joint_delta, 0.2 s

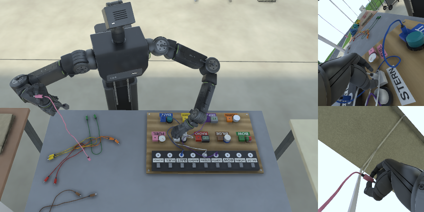R joints -8 76 19 130 -76 -62 125, 423 -383 646, 81 -20 56, -55 9 83, 3, tips 15 27 90, 16 48 92, 6 37 56, -8 35 49, -19 34 45. L joints 46 63 -75 99 109 -50 -82, 408 220 53, 6 -7 -100, 11 99 -6, 15, tips 12 -20 105, 13 -59 105, 5 -37 63, -8 -34 56, -18 -33 49. Torso joints 812. Base. Camera 1162 -169 1436, -57 21 -79, 31 95 3

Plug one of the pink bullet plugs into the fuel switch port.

R579500334512447431480497t501504499i500497498m500500499r500500500l500500500 L510508503514500492514501t500500500i499499500m500499500l500500500
